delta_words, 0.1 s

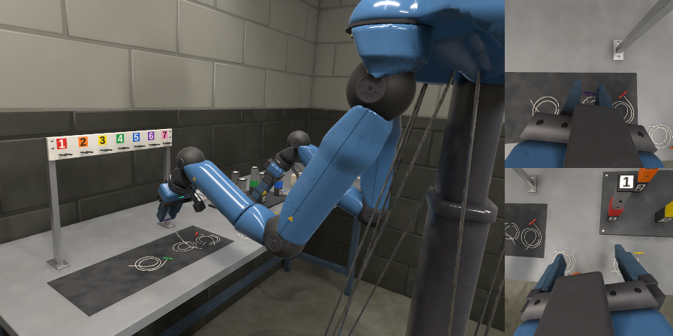R 52 342 1141, -49 85 21, 39 0 92, 94. L -238 373 949, -38 84 39, 71 0 70, 29. Base. Camera 469, 1 22 98, 100 -5 0

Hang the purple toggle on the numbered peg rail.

R right 0 L left 1 up 52 away 7 tipaway 3 ccw 3 tipleft 3 close 6 B500500500
